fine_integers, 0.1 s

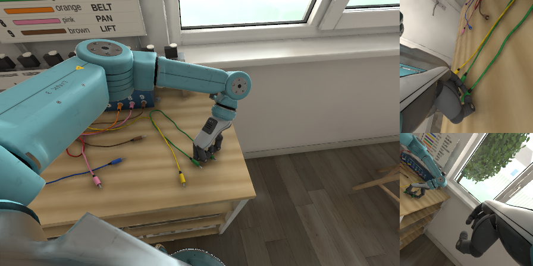R 433 -303 255, 16 23 -96, 76 59 27, 10, tips 17 29 106, 18 65 107, 6 44 74. L 428 96 -3, -13 -25 -96, 90 -45 -1, 0, tips 18 -36 105, 19 -58 107, 7 -43 72. Base. Camera 182 28 451, 56 23 -79, 38 -92 0
43272,-30284,25491,13263,27658,4340,1033,1725,2895,10603,1805,6484,10742,624,4374,7375,42846,9622,-271,25301,15678,-3620,0,1795,-3570,10524,1851,-5757,10689,660,-4333,7156,0,0,0

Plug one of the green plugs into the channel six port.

43263,-30285,25502,13261,27657,4342,1084,1718,2887,10597,1801,6481,10734,624,4391,7335,42838,9618,648,25300,15671,-3618,0,1862,-4542,9997,2051,-4805,10240,660,-4333,6861,-7,3,1
